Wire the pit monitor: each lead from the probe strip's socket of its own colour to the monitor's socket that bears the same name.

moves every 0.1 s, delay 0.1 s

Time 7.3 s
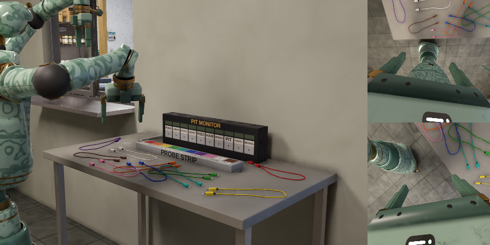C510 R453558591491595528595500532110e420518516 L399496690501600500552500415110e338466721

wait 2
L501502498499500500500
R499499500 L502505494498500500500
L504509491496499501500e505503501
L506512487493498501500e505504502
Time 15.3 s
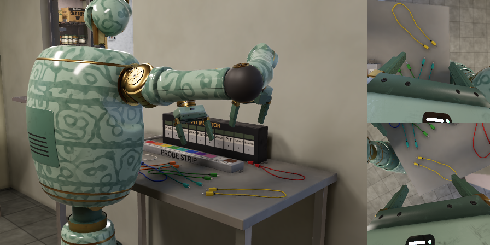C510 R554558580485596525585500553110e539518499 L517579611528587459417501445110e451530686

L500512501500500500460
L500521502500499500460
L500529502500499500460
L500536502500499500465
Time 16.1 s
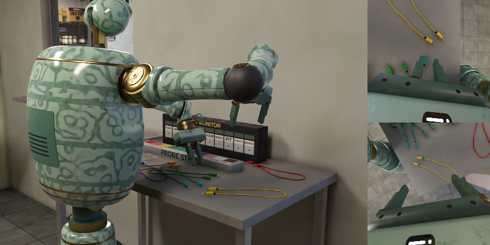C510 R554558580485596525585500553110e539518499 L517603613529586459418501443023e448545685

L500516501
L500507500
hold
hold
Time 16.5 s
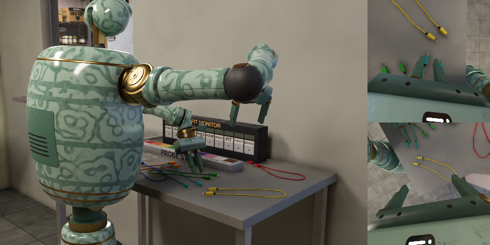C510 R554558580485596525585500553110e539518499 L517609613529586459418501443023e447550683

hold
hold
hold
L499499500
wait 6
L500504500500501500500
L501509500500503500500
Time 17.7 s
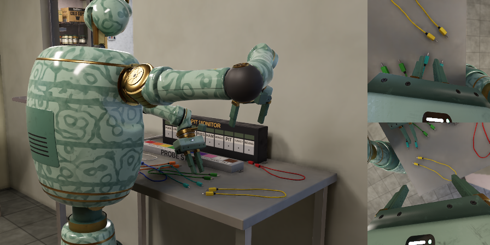C510 R554558580485596525585500553110e539518499 L517608613529586459418501443023e447549684

L502514500500505500500
L502516501500505499500
L501516500500504500500
L500513500
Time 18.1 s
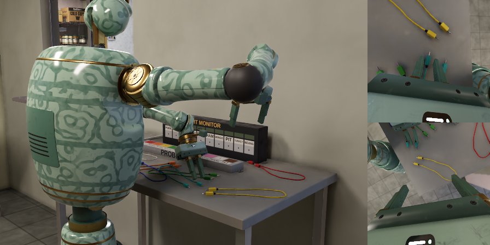C510 R554558580485596525585500553110e539518499 L518615614527586457414501449023e447554681

L500511500
L500509500
L499506500
L499504500
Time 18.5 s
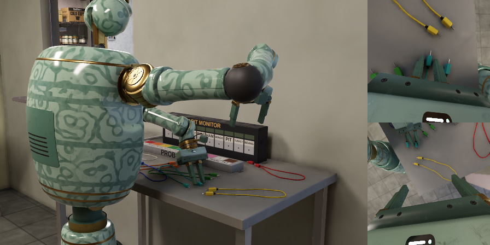C510 R554558580485596525585500553110e539518499 L518619614526586457414501449023e447556680

hold
hold
L499504500501500500477
hold
hold
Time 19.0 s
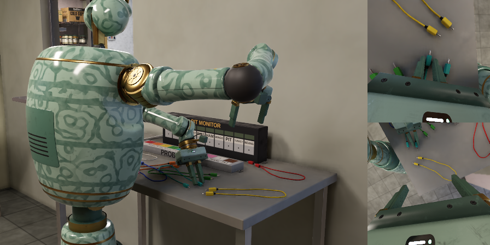C510 R554558580485596525585500553110e539518499 L518619613526586457414501450011e447556680

hold
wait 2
L501497501
L502488501
L501472499500500499500
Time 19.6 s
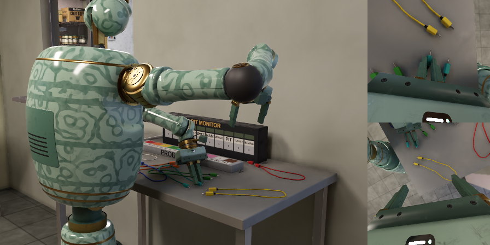C510 R554558580485596525585500553110e539518499 L518618614526587457414501449011e447556680

L499460498500500498500
L499452496500501496500
L500447494500501495500
L500445493500501494500
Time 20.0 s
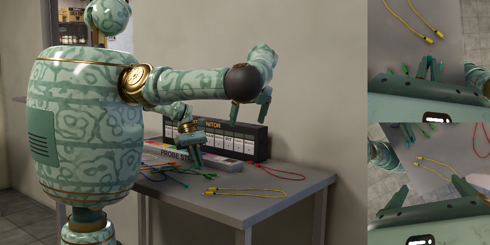C510 R554558580485596525585500553110e539518499 L518598612531585457414506450011e448544685

L499445493500501494500
L499445493500501494500
L499445492500501494500
L499445492500501494500
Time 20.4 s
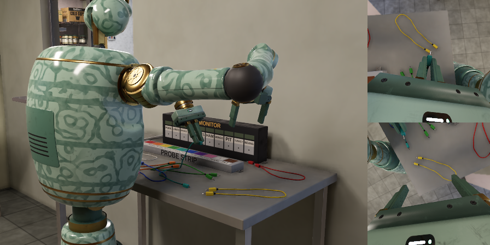C510 R554558580485596525585500553110e539518499 L518577609537582457414513451011e449534687

L499445493499501494500
L499445493500501494500
L499446493500501494500
L499445492500501493500
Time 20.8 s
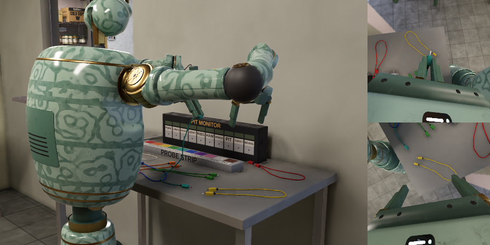C510 R554558580485596525585500553110e539518499 L517554606544579457415521452011e449520688

L499446495501501493500
L497451503504502492500
L495461513508503492500
L493482525513504493500
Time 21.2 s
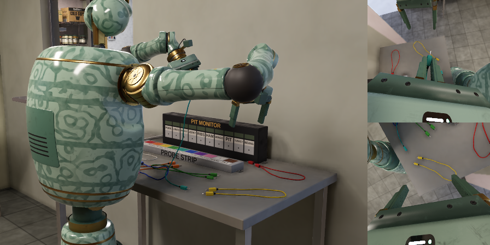C510 R554558580485595525585500553110e539518499 L516532606551575459417532455011e448507687

L492503534516505493500
L491517539518506494500
L491522541518505496500
L491522541518505497500
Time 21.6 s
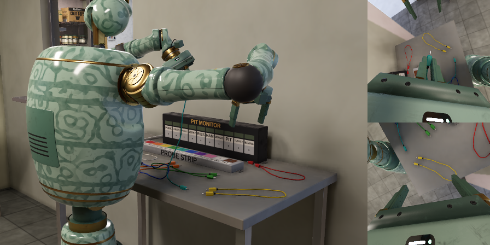C510 R554558580485595525585500553110e539518499 L513534621556578473418549471011e440504692

L491523541519505497500
L491523541519505497500
L491522540518505498500
L491522540518505498500
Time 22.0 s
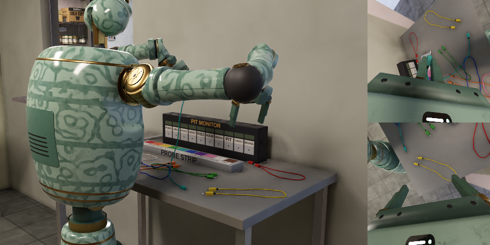C510 R554558580485595525585500553110e539518499 L509544638559580490419558492011e432508699

L491522541519505498500
L491522541519505499500
L491521541518505500500
L490521540518505500500
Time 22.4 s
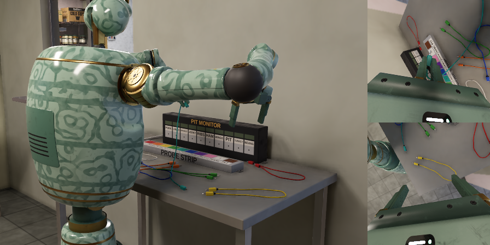C510 R554558580485595525585500553110e539518499 L506553656561579507421559515011e424513704

L490521541519505500500
L490521541519505500500
L491521540518504501500
L491521540518504501500
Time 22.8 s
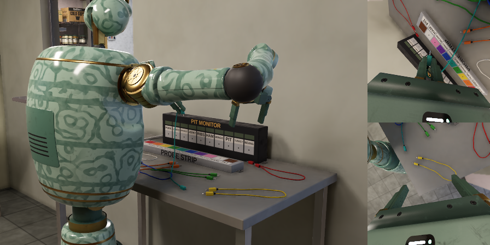C510 R554558580485596525585500553110e539518499 L502563676562575525423551539011e413521709

L490521540519504501500
L490520541519504502500
L491520541519504502500
L492521540519504503500
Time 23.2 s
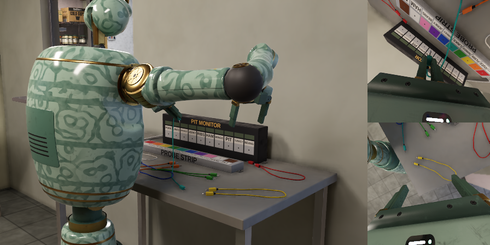C510 R554558580485596525585500553110e539518499 L499571691562568539425538554011e406525711

L493524538519504503500
L498528536518503503500
L503533533518503503500
L509535526516503504500e513517496
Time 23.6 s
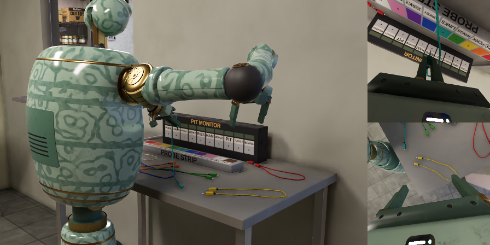C510 R554558580485596525585500553110e539518499 L497582708562558553427518566011e401532711

L512535519514502503500e519517495
L511531512510501502500
L508526508506501501500
L504520504503501500500
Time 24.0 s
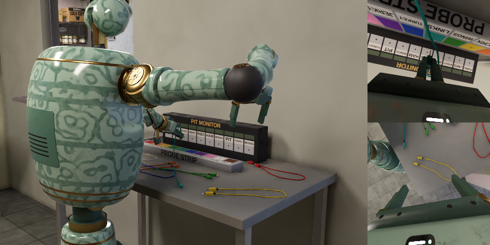C510 R555558580485596525585500553110e539518499 L502597716561550561428502570011e407540709

L501516501502500500500
L501509500
hold
hold
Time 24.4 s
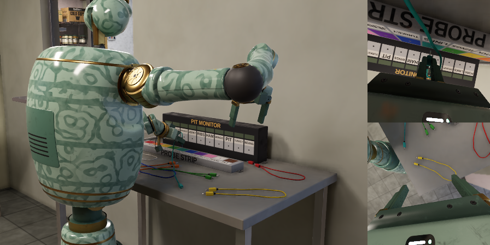C510 R554558580485596525585500553110e539518499 L503603716561549562428500570011e409544708

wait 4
L499502501500500501500
L500506502
L500507502500500501500
L500505500
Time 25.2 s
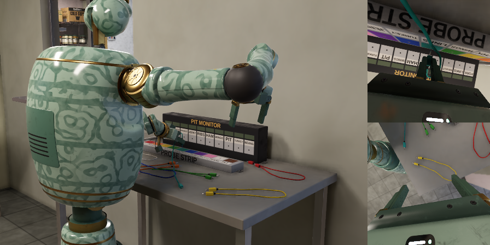C510 R554558580485596525585500553110e539518499 L503604717561549562428500570011e410544707

L499504500
L499505500
L500505499
L499505499
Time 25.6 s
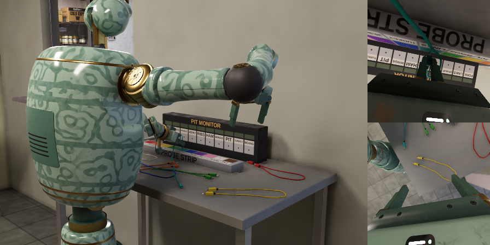C510 R554558580485596525585500553110e539518499 L503606717561549562428500570011e410545707

L499504499
hold
hold
hold
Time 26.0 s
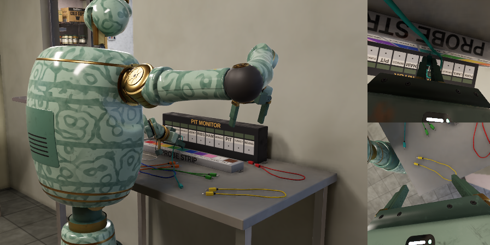C510 R554558580485596525585500553110e539518499 L503607717561549563428499570011e410546707

L499505499498500501500
L499509499
L499511499498500502500
L499514499
L499515499
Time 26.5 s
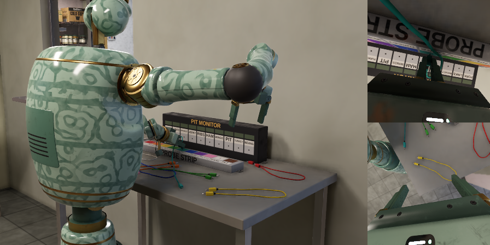C510 R554557580485596525585500553110e539518499 L503607717561549563428500570011e410547706

L498514499
hold
hold
L499509499
L499505499
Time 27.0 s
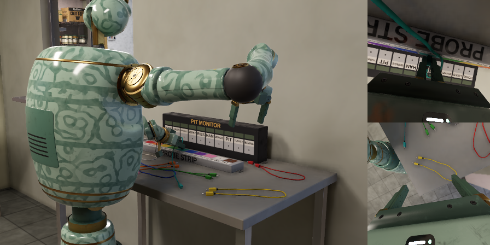C510 R554558580485595525585500553110e539518499 L503609717561549563428500570011e411548706

L499503499
L499500499497500502512
hold
hold
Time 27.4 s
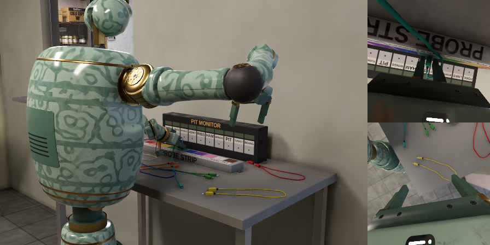C510 R554558580485596525585500553110e539519499 L503609717560551562428500570023e410547707

hold
L499498500
L496495496
L492490491501501501500
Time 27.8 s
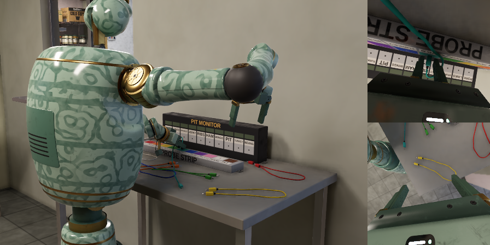C510 R554558580485596525585500553110e539518499 L503608717559552561428500570023e410546707

L486483486502502505500e493488504
L482479483503503509500e493482506
L484480484504505513500
L488484487504506516500
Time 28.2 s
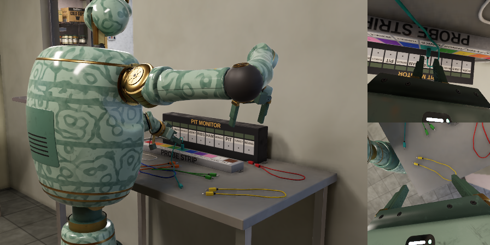C510 R554558580485596525585500553110e539518499 L496601711557555561431491572023e407542708

L490486491504506518500
L491487492504507518500
L492487493504508517500
L492487493504508517500
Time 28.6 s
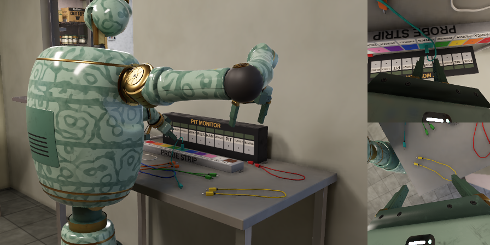C510 R554558580485596525585500553110e539518499 L492594707547565559446468578023e409532710

L492488493503508518500
L491488492503508518500
L491489492502508517500
L490490492502508517500
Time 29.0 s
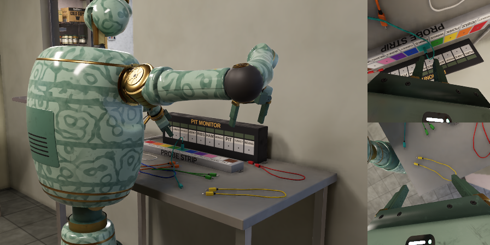C510 R554558580485596525585500553110e539518499 L489590704537572558464454581023e411525710

L489493492502508517500
L488496491501509516500
L486499490500509516500
L485501490500510517500
